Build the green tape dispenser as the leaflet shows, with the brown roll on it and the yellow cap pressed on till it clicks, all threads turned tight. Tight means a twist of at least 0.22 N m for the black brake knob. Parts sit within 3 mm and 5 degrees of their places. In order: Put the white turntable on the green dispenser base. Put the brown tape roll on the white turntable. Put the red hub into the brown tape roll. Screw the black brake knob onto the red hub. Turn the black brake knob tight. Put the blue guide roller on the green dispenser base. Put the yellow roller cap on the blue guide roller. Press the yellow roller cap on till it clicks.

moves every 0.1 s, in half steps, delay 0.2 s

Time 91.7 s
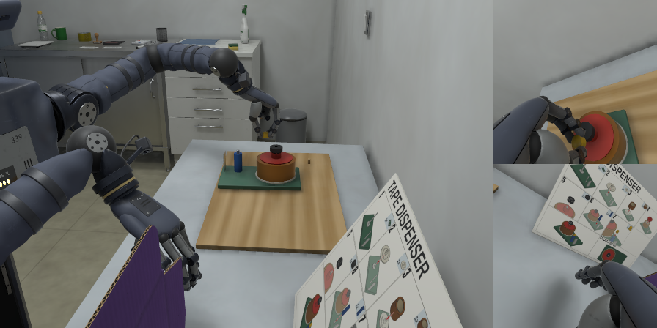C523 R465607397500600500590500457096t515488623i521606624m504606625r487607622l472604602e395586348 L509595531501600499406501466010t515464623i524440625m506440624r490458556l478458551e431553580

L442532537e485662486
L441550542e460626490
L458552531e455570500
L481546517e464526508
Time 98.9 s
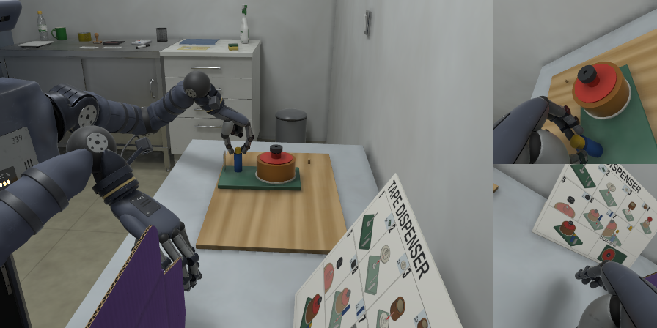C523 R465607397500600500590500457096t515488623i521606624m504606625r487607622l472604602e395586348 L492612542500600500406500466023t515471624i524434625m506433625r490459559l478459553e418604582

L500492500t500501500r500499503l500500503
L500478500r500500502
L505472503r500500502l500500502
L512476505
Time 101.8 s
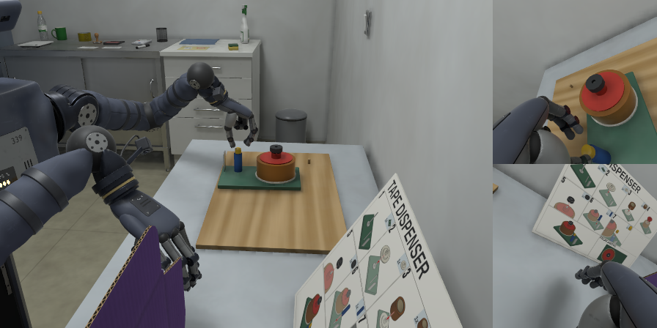C523 R465607397500600500590500457096t515488623i521606624m504606625r487607622l472604602e395586348 L493608542500600500406500466027t516475625i524433625m506433625r490460566l478461559e421601583

L499522499
L500510500
hold
Lt500499500
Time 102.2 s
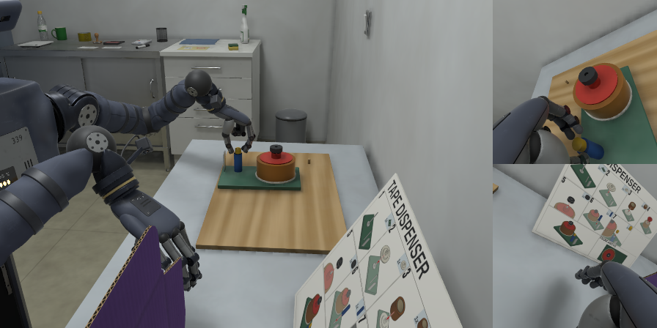C523 R465607397500600500590500457096t515488623i521606624m504606625r487607622l472604602e395586348 L492612542500600500406500466025t515473625i524433625m506433625r490460566l478461559e419604582

Lt500495500i500504500m500504500
hold
Lt500495500i500504500m500505500
Lt500495500i500504500m500505500
Lt500500499i500504500
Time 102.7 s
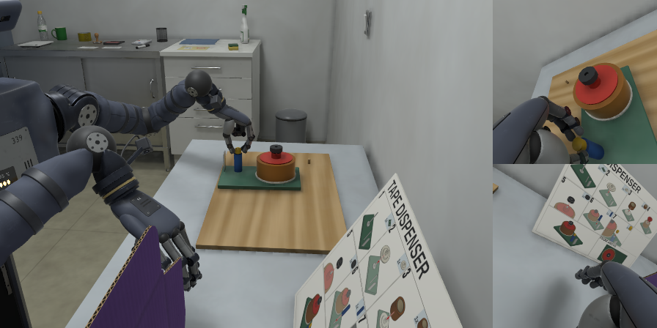C523 R465607397500600500590500457096t515488623i521606624m504606625r487607622l472604602e395586348 L492612542500600500406500466018t515469625i524437625m506436625r490460566l478461559e419604582

Lt500497499i500501500m500500499
Lt501488496i499503498m500503498r500500498l501500499
Lt502477492i499508497m500507496r500500497l501500497
Lt503472489i498511496m500511496
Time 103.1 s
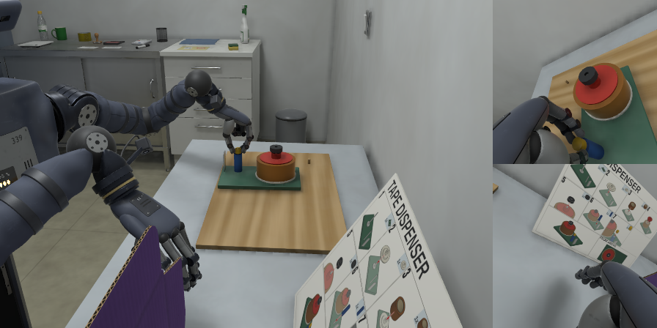C523 R465607397500600500590500457096t515488623i521606624m504606625r487607622l472604602e395586348 L492611542500600500406500466014t515469624i524440625m506440625r490460566l478461559e419604582

Lm500509496r500500497
L503496500t503474489i498510496m499510496r500500497l501500498
L503492500l501499498
L501490501r500500497l500499498
Ll500500498e501488504
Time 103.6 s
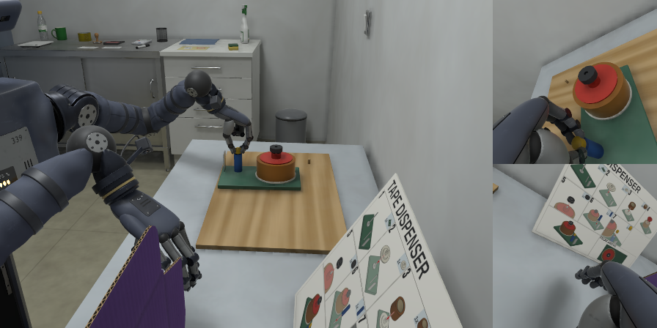C523 R465607397500600500590500457096t515488623i521606624m504606625r487607622l472604602e395586348 L492612542500600500406500466009t515465624i523442624m506442624r490460562l479460556e419604582

Lt503476490m500508496r500499497l500500498
Lt502477491i499509497l500499498
L500500500500500500500t502478492i499508497m500507497r500499498l500499498
hold
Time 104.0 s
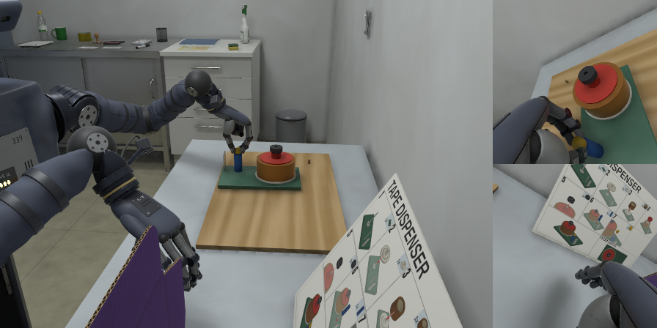C523 R465607397500600500590500457096t515488623i521606624m504606625r487607622l472604602e395586348 L492612542499600500406499466008t515465624i523441624m505442624r490460559l479460553e419603583

L500498500r499499499l500499499
hold
hold
L500500500i498509497m500507496r500499499
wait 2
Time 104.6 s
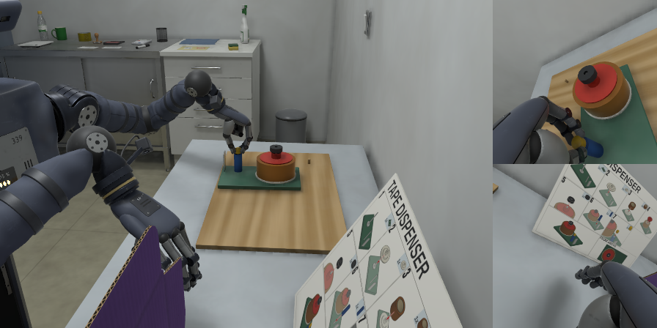C523 R465607397500600500590500457096t515488623i521606624m504606625r487607622l472604602e395586348 L492612542499600500406499466008t515465624i524441624m505442624r490458556l478458551e418603583

hold
Lt501486495i499506498m500505498
Lt500497499i500501499m500501499
Lt500501500i500499500m500499500
Lt500502500i500498500m500498500
Lt500503500i500497500m500497500
Lt500503500i500496500m500496500
Lt500503500
Lt500503500r500501502l500501501
L500494500t500507500i500495501m500494501r500502506l501502505
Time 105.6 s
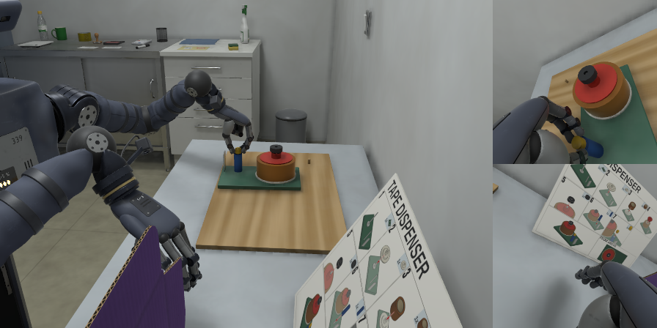C523 R465607397500600500590500457096t515488623i521606624m504606625r487607622l472604602e395586348 L492612542499600500406499466015t515468624i524437624m505438624r490457556l478458551e418603583

L501474501t500510500i500491501m501490501r500500505l500501503
L500452503t500509500i500491501m501490501r500501503l501502505
L495432507r500500502l500501504
L489420515r500500503
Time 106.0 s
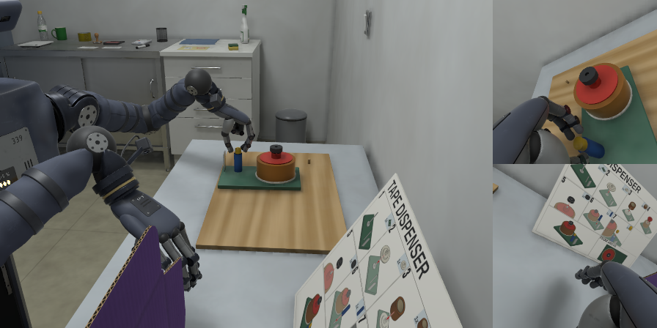C523 R465607397500600500590500457096t515488623i521606624m504606625r487607622l472604602e395586348 L492609542499600500406499466028t515475624i524432625m506432625r490459561l478460555e419602583

L480418526r500500502e508460509
L472422535r500500502l501500501e499464511
L468432542500500500500r500500502l501500501e491474511
L468444542r500500502e481476514
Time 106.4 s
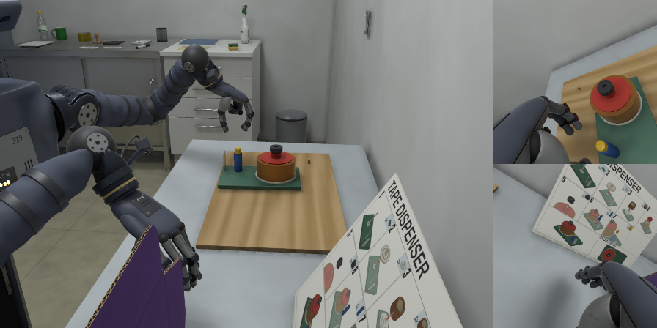C523 R465607397500600500590500457096t515488623i521606624m504606625r487607622l472604602e395586348 L490594545500600500406500466040t515481624i524426626m506426625r490459563l478461559e423594584

L472462535e478478514
L480478523r500501501e481484512
L491488511e490490506
Le499494501
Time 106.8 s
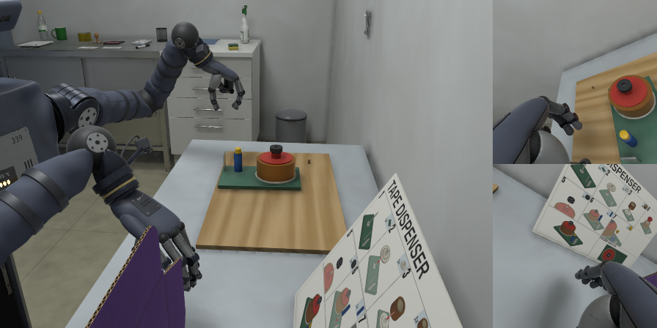C523 R465607397500600500590500457096t515488623i521606624m504606625r487607622l472604602e395586348 L483582554500600500406500466040t515481624i524426626m506426625r490459565l479461560e420589587

hold
hold
hold
hold
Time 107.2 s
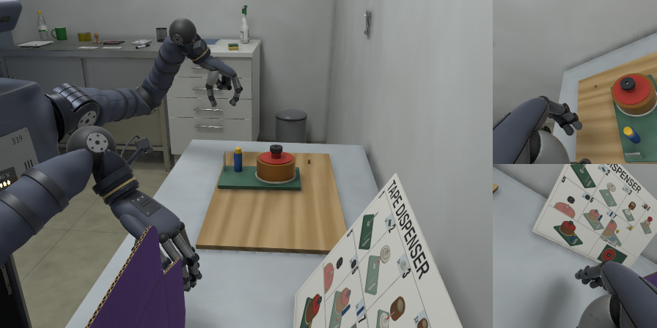C523 R465607397500600500590500457096t515488623i521606624m504606625r487607622l472604602e395586348 L482580555499600500406499466040t515481624i524426626m506426625r490460566l479461560e418588587

hold
hold
hold
hold
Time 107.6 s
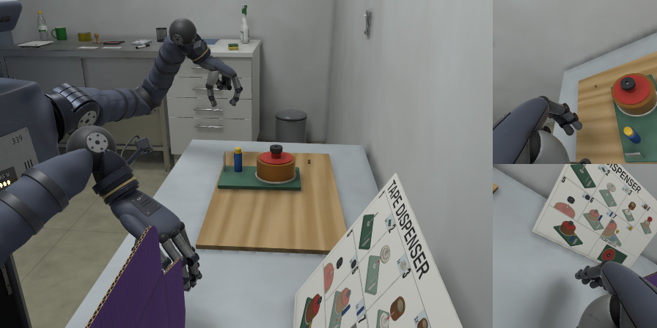C523 R465607397500600500590500457096t515488623i521606624m504606625r487607622l472604602e395586348 L482580555499600500406499466040t515481624i524426626m506426625r490460566l479461560e418588587

hold
hold
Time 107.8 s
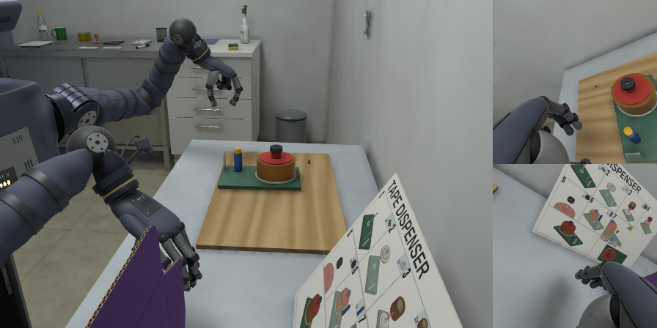C523 R465607397500600500590500457096t515488623i521606624m504606625r487607622l472604602e395586348 L482580555499600500406499466040t515481624i524426626m506426625r490460566l479461560e418588587

hold
hold
hold
hold
hold
hold
hold
hold
hold
hold
hold
L500500500
done
